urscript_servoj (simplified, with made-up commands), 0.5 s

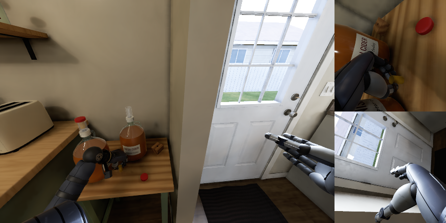R joints 51 21 -25 142 25 -95 138, 490 -59 1131, 53 85 1, 80 -49 -33, 96, tips 15 -12 123, 21 106 124, 4 106 125, -13 107 122, -28 104 102. L joints -23 33 47 120 49 -78 -33, 352 536 757, 5 29 -96, -98 18 0, 15, tips 15 -29 125, 24 -60 125, 7 -58 126, -10 -41 66, -22 -39 59. Torso joints 571. Base. Camera 126 52 1316, 75 51 -42, 56 -83 0
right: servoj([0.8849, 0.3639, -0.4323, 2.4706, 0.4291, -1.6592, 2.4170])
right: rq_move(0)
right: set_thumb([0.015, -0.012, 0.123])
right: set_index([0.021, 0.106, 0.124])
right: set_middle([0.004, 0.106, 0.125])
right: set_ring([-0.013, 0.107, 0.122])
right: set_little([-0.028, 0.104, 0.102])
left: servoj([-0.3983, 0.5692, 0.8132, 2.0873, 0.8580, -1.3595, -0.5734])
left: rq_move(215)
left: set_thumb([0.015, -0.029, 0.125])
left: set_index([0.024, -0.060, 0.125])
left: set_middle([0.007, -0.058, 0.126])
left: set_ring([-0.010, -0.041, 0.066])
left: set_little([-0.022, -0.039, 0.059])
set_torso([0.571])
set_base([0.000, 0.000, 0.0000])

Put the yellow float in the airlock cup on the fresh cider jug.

left: servoj([-0.3825, 0.6373, 0.8630, 2.1244, 0.9214, -1.4462, -0.5329])
left: rq_move(255)
left: set_thumb([0.015, -0.038, 0.122])
left: set_index([0.023, -0.055, 0.124])
left: set_middle([0.006, -0.054, 0.123])
left: set_ring([-0.010, -0.041, 0.060])
left: set_little([-0.020, -0.040, 0.054])
set_base([0.000, 0.000, 0.0004])
